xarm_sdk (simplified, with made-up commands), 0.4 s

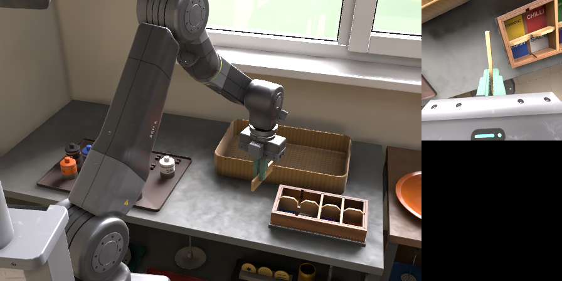R 499 -305 135, 1 1 -100, -44 -90 -1, 5. Base. Camera -540 -289 858, 85 9 -51, 11 -99 0
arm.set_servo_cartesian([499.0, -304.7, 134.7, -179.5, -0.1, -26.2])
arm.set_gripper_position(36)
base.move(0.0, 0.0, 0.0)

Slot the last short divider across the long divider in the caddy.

arm.set_servo_cartesian([487.0, -398.2, 116.3, -179.9, -0.2, -13.4])
arm.set_gripper_position(0)
base.move(0.0, -0.1, 0.0)
